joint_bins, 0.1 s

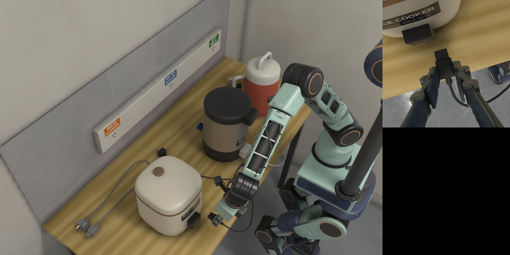R joints -49 35 32 102 -43 54 107, 247 466 97, 26 -3 -96, -6 -100 1, 26. Torso joints 317. Base. Camera -53 1076 1273, 39 -56 -73, -82 -57 1

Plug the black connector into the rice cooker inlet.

122 135 124 121 125 129 133 0 128 128 128 128
